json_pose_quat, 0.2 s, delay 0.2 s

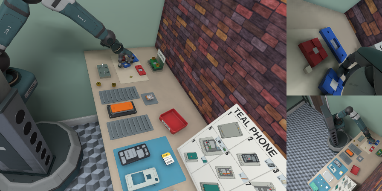R 337 -541 -2, -14 -13 -98, 66 -75 0, 23, tips 16 20 107, 17 72 108, 6 43 66. Base. Camera -521 -572 665, 68 -9 -72, 3 -99 15
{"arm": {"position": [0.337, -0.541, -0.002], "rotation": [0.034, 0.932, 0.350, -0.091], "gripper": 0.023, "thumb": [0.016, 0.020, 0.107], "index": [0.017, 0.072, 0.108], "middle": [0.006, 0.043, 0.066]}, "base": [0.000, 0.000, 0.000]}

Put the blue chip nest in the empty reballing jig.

{"arm": {"position": [0.329, -0.529, 0.037], "rotation": [0.032, 0.939, 0.334, -0.081], "gripper": 0.008, "thumb": [0.016, 0.025, 0.105], "index": [0.017, 0.067, 0.106], "middle": [0.006, 0.043, 0.064]}}
